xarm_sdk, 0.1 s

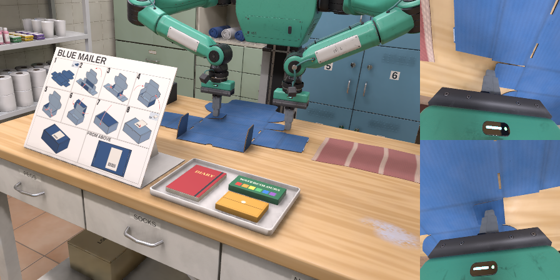R 476 -84 20, 0 -1 -100, 3 -100 1, 0. L 469 178 17, -1 1 -100, 2 -100 -1, 0. Base. Camera 1708 417 468, -85 -36 -39, -41 91 4
right.set_servo_cartesian([475.6, -83.6, 19.7, 179.6, 0.0, 1.8])
right.set_gripper_position(0)
left.set_servo_cartesian([468.7, 178.2, 17.0, -179.2, 0.4, 1.3])
left.set_gripper_position(0)
base.move(0.0, 0.0, 0.0)

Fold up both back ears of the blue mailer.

right.set_servo_cartesian([474.5, -82.9, 12.1, 179.9, 0.3, 1.9])
left.set_servo_cartesian([470.2, 167.1, 36.1, -180.1, 0.4, 1.2])
base.move(0.0, -0.1, 0.0)
